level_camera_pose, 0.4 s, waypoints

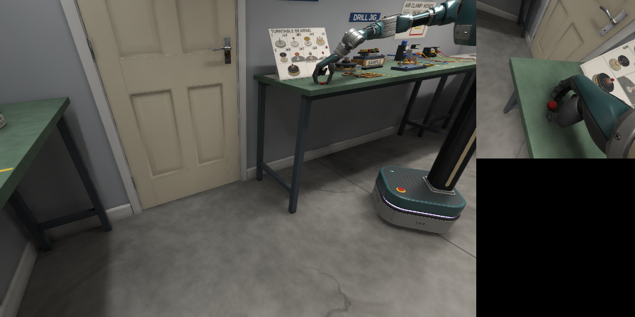R 437 235 1208, 0 100 0, -95 0 33, 31, tips 15 24 125, 24 70 125, 6 70 126, -10 40 66, -22 39 59. Base. Camera 1100, -1 50 87, 100 2 0
R609559552500600500405500533031t500500500i500500500m500500500r500500500l500500500 B500500500

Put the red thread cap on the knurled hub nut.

R610559552501600500405500532024t500505500i500496500m500496500
